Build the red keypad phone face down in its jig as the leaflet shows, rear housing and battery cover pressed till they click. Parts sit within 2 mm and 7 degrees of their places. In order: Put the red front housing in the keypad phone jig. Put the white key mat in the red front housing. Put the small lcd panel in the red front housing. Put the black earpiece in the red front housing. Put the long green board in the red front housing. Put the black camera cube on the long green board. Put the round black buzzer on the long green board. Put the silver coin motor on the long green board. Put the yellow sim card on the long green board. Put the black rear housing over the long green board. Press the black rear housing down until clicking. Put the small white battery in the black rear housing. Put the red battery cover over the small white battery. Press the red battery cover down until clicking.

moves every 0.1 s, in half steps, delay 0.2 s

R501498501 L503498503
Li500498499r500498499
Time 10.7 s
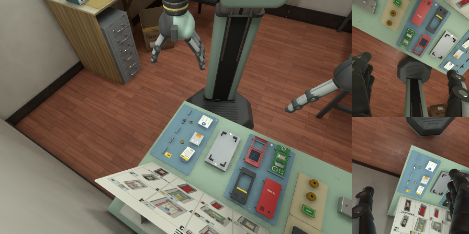C557 R498594358500600500599500489126t500425645i523574647m500574647r477574647e445504408 L582588305500600499401500510126t500576645i523426647m500426647r477426647e634502359

Li500490495r500490495
Li500486493r500486493
R503498503 Li500480489r500480489
Li500484491r500484491
Li500487491r500487491
Li500491492r500491492
hold
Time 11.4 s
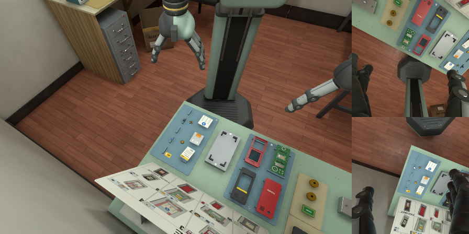C557 R498594358500600500599500489126t500425645i523574647m500574647r477574647e445504408 L582588305500600499401500510126t500576645i523405635m500426647r477405635e634502359

hold
R497498505 L501496501500512500500t500496500m500504500
R487498509 L501494501500530500500t500493500m500507500
R474500515 L500492503499532501500t500490500m500510500
R463500522 L501496504t500489500m500511500
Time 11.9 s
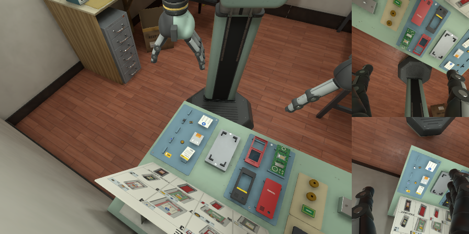C557 R497594359500600500599500489126t500425645i523574647m500574647r477574647e444505409 L582588305501600499401501517126t500574645i523398629m500428647r477398629e634501359

R465498520 Lt500490500m500511500
R474498515 L503498503500500500500t500492500m500511500
R487498509 Lt500494500m500511500
R496498504 Lt500495500m500511500
Lt500494499m500511498
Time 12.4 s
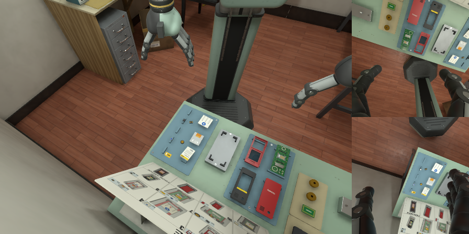C557 R489594363500600500599500489126t500425645i523574647m500574647r477574647e438509416 L582587306500600499404500528098t500560646i523398629m500445647r477398629e634501360

Lt500493499m500511493
Lt500492499m500511489
Lt500491499m500511486
Lt500491497m500504493
R503496503 L504498504t500490494m500504494
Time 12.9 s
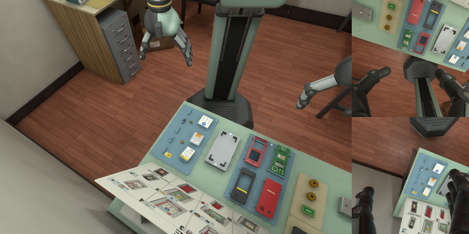C557 R488594363500600500599500489126t500425645i523574647m500574647r477574647e439509416 L582587305500600499404500527071t500552645i523398629m500463639r477398629e634501360

Lt500491491
R503496503 Lt500491489
Lt500496493
Lt500497495
Lt500498496
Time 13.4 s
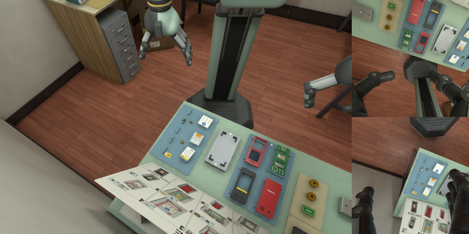C557 R488593363500600500599500489126t500425645i523574647m500574647r477574647e439509416 L582587306500600499404500527051t500537635i523398629m500468631r477398629e634500360

Lt500498498m500501499 B501496495
Lt500497502i500501501m500507498r500501501 B505486482
Lt500500499i500499500m500499500r500499500 B510472464
Lt500500499i500500501r500500501 B514459449
Lm500496501 B516452442
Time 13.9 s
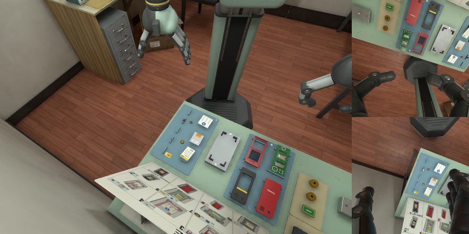C557 R483593365499600500599501485126t500425645i523574647m500574647r477574647e431509422 L575587305499600499405499531045t500534631i523398629m500471630r477398629e623501355

Lt500500499i500501501r500501501 B516451440
B514458447
L515494505 B511469460
B506483478
hold
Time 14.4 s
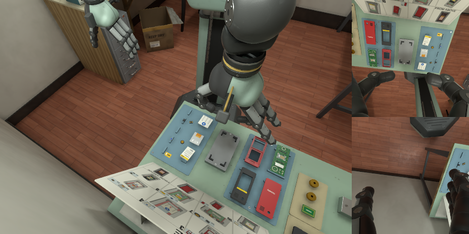C557 R438594381501600500594499465126t500425645i523574647m500574647r477574647e402509446 L515587303501600499413501550048t500534629i523398629m500468630r477398629e579500343

hold
hold
hold
hold
hold
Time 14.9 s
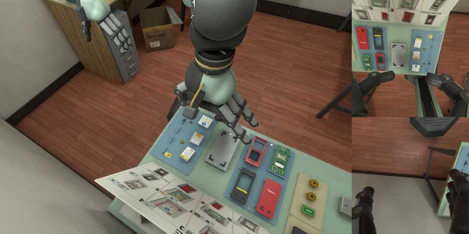C557 R437593383499600500593500464126t500425645i523574647m500574647r477574647e402509447 L513587303499600499414500551048t500534629i523398629m500468630r477398629e576500342

hold
hold
hold
L504500502
L511512504
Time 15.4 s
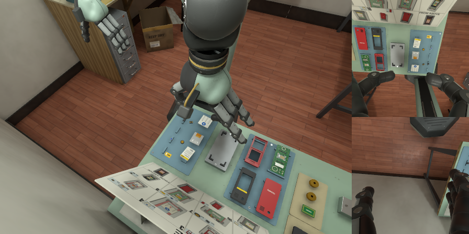C557 R436593383500600500593500464126t500425645i523574647m500574647r477574647e401509448 L512587304500600499414500551048t500534629i523398629m500468630r477398629e576500342

L525528504
L545548506
L560562508499500499500
L570574507
L575582509499500499500
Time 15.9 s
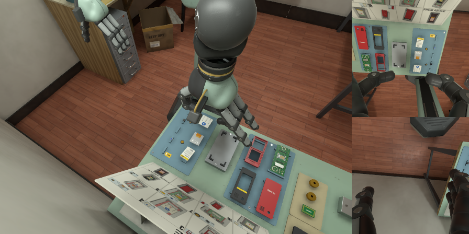C557 R435594383500600500593500464126t500425645i523574647m500574647r477574647e401509448 L518595304500600499414501551048t500534629i523398629m500468630r477398629e584504339

L576586510
L573582510500500497500
L575584509499500496500e552558481
L575584509e556564482
L577584509499498499500e560568487
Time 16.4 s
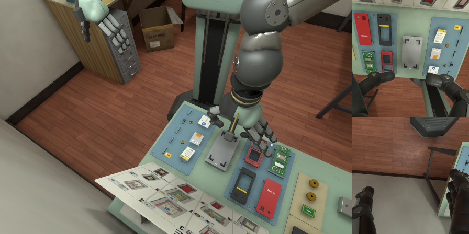C557 R436593383500600500593500464126t500425645i523574647m500574647r477574647e401509448 L537617306503600498414503552048t500534629i523398629m500468630r477398629e600516334

L577584509497498497500e554564492
L576586510e553568496
L570582510499500499500e548566500
L560578508499500499500e542566503
L551574506e532564503
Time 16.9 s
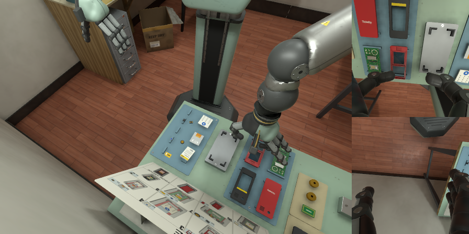C557 R436593383500600500593500464126t500425645i523574647m500574647r477574647e401509448 L557641308505600497414506551048t500534629i523398629m500468630r477398629e615533332

L534560505499500499500e517548501
L517542504e504536499
L504520502e499522499
L501506501
hold
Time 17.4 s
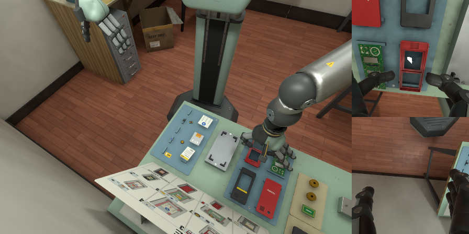C557 R436593383500600500593500464126t500425645i523574647m500574647r477574647e401509447 L567657309506600497414507551048t500534629i523398629m500468630r477398629e620545333

hold
hold
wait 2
L499500501
hold
hold
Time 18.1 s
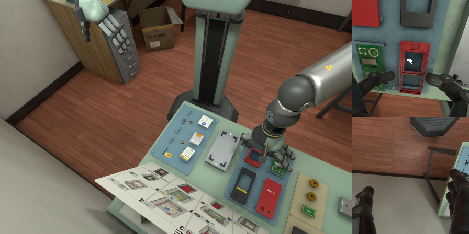C557 R436593383500600500593500464126t500425645i523574647m500574647r477574647e401509448 L567657309506600497414507551048t500534629i523398629m500468630r477398629e620545333

hold
L501508504499500501500
L500520506
L501524504
L500518503
L503510503
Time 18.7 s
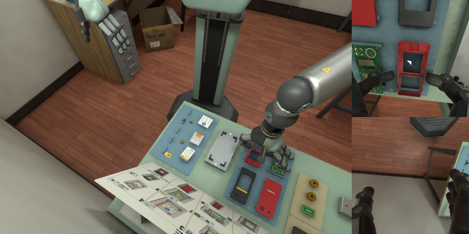C557 R436593383500600500593500464126t500425645i523574647m500574647r477574647e401509448 L566660309505600496414507551048t500534629i523398629m500468630r477398629e620547333

L501502501
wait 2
Lt500497500m500503500
Lt500496500m500505500
hold
Lt500501500m500501500
Lt500501500i500502501m500502499r500502501
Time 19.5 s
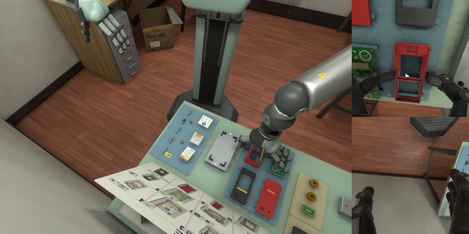C557 R436593383500600500593500464126t500425645i523574647m500574647r477574647e401509448 L566662309505600496414507551044t500532630i523398629m500470631r477398629e620548333

Li500503503r500503503
L501498501t500499499i500504503r500504503
L501496501
L500488503i500501501r500501501
L499474501i500504503r500504503
L486460502t500498499m500503500
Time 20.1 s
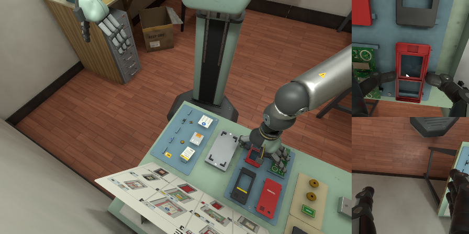C557 R436593383500600500593500464126t500425645i523574647m500574647r477574647e401509448 L567662309505600496414507551044t500532629i523403633m500471630r477403633e620547333

L463446506i500502501r500502501
L434450507i500501501r500501501
L410472510501500499500t500498500i500501501m500504499r500501501
L397494511
L403512511501500499500i500500499r500500499
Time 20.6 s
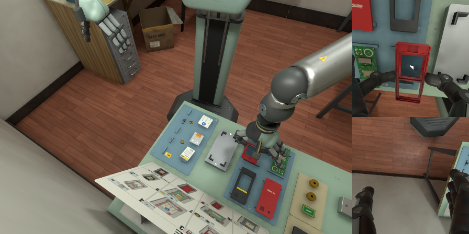C557 R436593383500600500593500464126t500425645i523574647m500574647r477574647e401509447 L556651310505600496414507551044t500532629i523405635m500471631r477405635e611543330

L426524510
L457528506i500500499r500500499
L484524503
L499512501
hold
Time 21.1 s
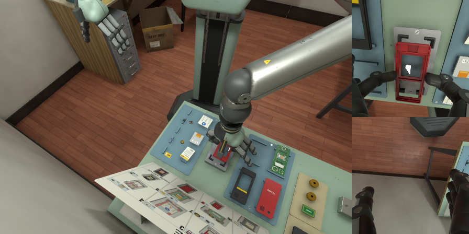C557 R436594383500600500593500464126t500425645i523574647m500574647r477574647e401509448 L536656312506600497414507551043t500532629i523406636m500471631r477406636e594548327

hold
hold
hold
L501500501494500500500
L501504501492500499500
L501506501
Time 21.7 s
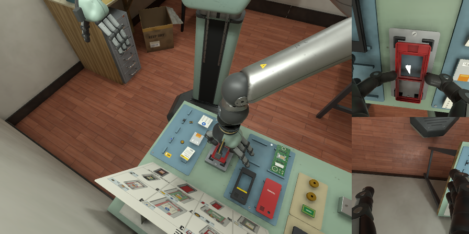C557 R436593383500600500593500464126t500425645i523574647m500574647r477574647e401509448 L536657312506600496414507551043t500532629i523407636m500471631r477407636e594548327

L501506501
L500508500
L501508501
L501506501
L501506501
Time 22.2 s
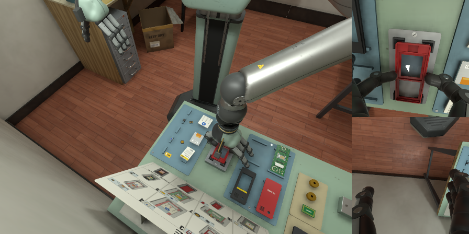C557 R436593383500600500593500464126t500425645i523574647m500574647r477574647e401509448 L536659312506600493414509551043t500532629i523407636m500471631r477407636e594549327

L501506501
L501498501
hold
hold
hold
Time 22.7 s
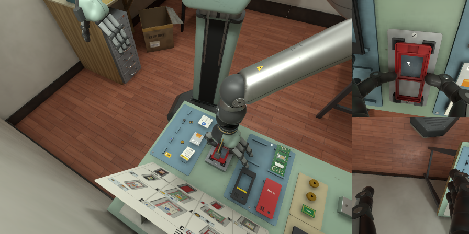C557 R436593383500600500593500464126t500425645i523574647m500574647r477574647e401509447 L536659312506600493414509551043t500532629i523407636m500471630r477407636e594549327

hold
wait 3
L501498501500502500500
hold
L501500501
L501502501
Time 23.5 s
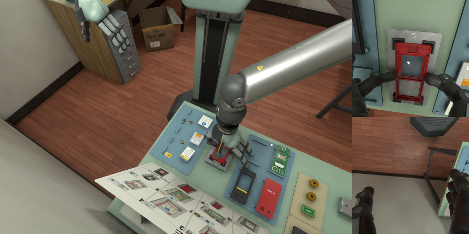C557 R436593383500600500593500464126t500425645i523574647m500574647r477574647e401509448 L536659312506600493415509551043t500532629i523407636m500471631r477407636e594549327

L501504501
L501506501
L501506501
L501506501
hold
L501498501
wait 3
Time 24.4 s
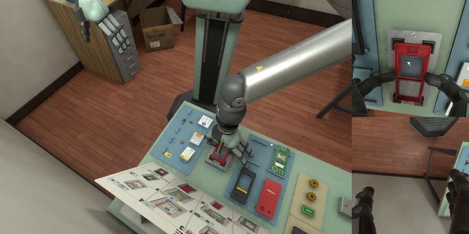C557 R436593383500600500593500464126t500425645i523574647m500574647r477574647e401509447 L536659312506600493415509551044t500532629i523407636m500471630r477407636e594549327

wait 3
L503500503
hold
hold
L501502501
L501502501
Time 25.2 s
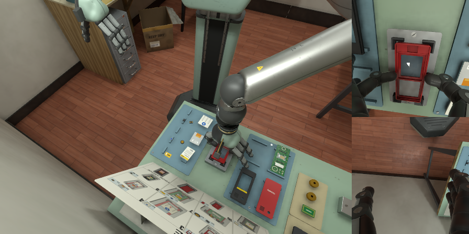C557 R436593383500600500593500464126t500425645i523574647m500574647r477574647e401509448 L536660312506600493415509551043t500532629i523407636m500471631r477407636e594549327

L501502501
L501502501
L501504501
hold
hold
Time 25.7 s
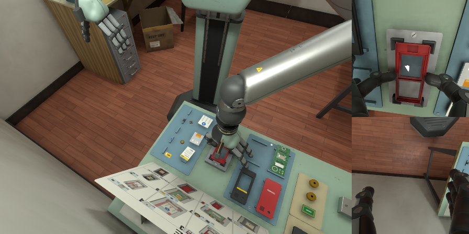C557 R436593383500600500593500464126t500425645i523574647m500574647r477574647e401509448 L536660312506600493415509551043t500532629i523407636m500471630r477407636e594550327

L501498501
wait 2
L501500501
hold
Lt500499500m500502500
Lt500500499m500500501
Lt500501500m500499500
hold
Lt500502500m500498500
Lt500502500m500498500
Lt500503500m500497501
hold
Lt500502501m500499501
hold
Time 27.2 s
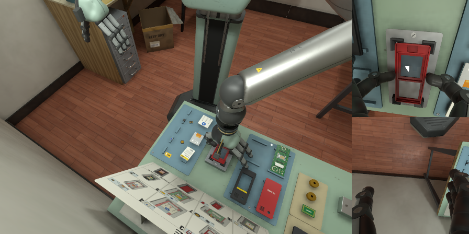C557 R436593383500600500593500464126t500425645i523574647m500574647r477574647e401509448 L536660312506600493415509551050t500535629i523407636m500467631r477407636e594550327

hold
Lt500501501
hold
L503500500
hold
Lt500501500
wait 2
L501486504t500498500i500491493m500500499r500491493
L499472511500494500500
L491460524499472501500i500492494r500492494
L485460537499450501500i500497498r500497498
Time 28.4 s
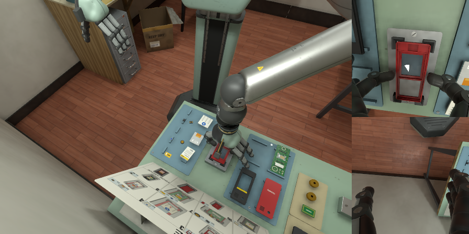C557 R436593383500600500593500464126t500425645i523574647m500574647r477574647e401509448 L536658313506600493414509550050t500535629i523401632m500468631r477401632e594549327

L483470544499440501500i500499499r500499499
L483486547497436503500e487506498
Re502498496 L483496547498436504500e480494499
Re502498496 L483498544501436504500e480494499
L485498543501434504500e489508499
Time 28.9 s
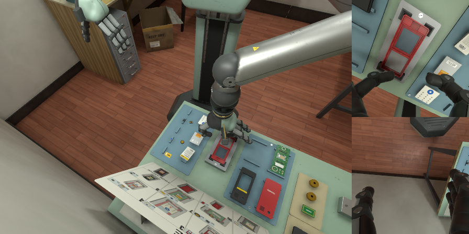C557 R436593383500600500593500464126t500425645i523574647m500574647r477574647e401509448 L532652324507600495400506499048t500534629i523398629m500468631r477398629e592547327

L486500544500434506500e494512500
Re500502494 L485500543500436506500e486498499
L483502544501436504500e483500499
L483508550501436504500e486518499
L483516550501440507500e490530501
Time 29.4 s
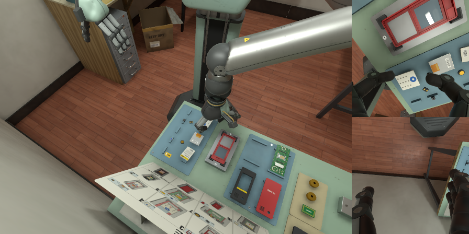C557 R436593383500600500593500464126t500425645i523574647m500574647r477574647e401509447 L527652336504600498419502442048t500534629i523398629m500468631r477398629e589548327

L489524539501456504500
L494524521500476503500
L499520511501488501500
hold
hold
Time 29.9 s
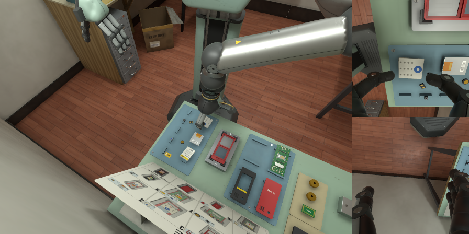C557 R436594383500600500593500464126t500425645i523574647m500574647r477574647e401508447 L524658344501600500443500418048t500534629i523398629m500468631r477398629e587554327

hold
hold
L501510501499500501500
L499520501497500500500
L501522501497500500500
L501518501
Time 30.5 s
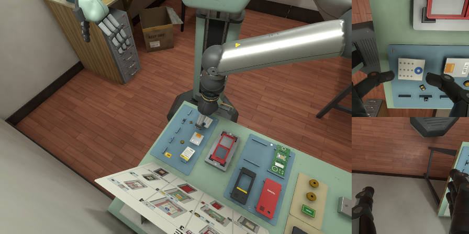C557 R436593383500600500593500464126t500425645i523574647m500574647r477574647e401508447 L524660344500600499443499418048t500534629i523398629m500468631r477398629e586556327

L501510501
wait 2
Lt500499500m500502500
Lt500496500m500505500
hold
Lm500505500
